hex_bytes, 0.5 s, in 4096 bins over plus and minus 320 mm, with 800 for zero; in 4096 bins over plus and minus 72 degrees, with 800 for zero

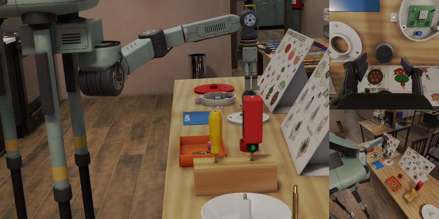R 300 396 1786, 0 100 0, 4 0 100, 86. Base. Camera 1291, -2 26 97, 100 6 0

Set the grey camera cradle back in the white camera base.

802801972800800800491800800800
